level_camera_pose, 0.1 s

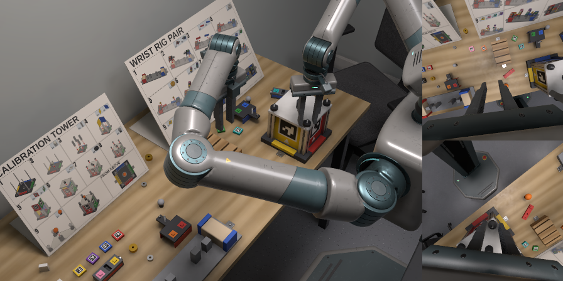R 277 1106 1168, 0 100 0, -100 -1 -9, 35. L 14 1018 1072, 0 100 0, 71 0 71, 34. Base. Camera 1275, -2 71 70, 100 3 0
R569776542500600500400499491035 L503754518500600500571500571034 B500500500

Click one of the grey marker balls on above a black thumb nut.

R570765547500600500400500492035 L504754518500600500571500571034
